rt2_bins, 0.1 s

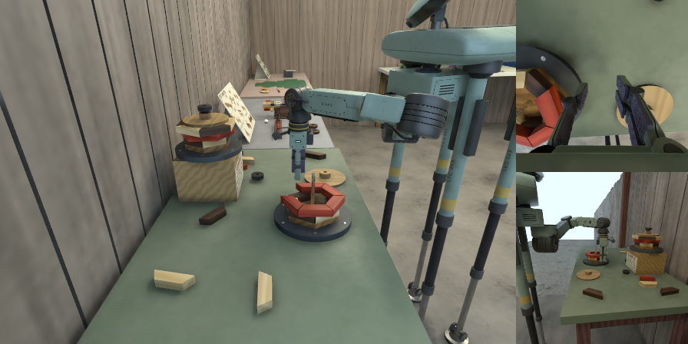R 583 -36 83, 0 0 -100, -42 -91 0, 47. Base. Camera 964 868 531, -23 -88 -42, -96 27 -4

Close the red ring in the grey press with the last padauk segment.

0 135 113 126 128 128 125 155 128 128 128
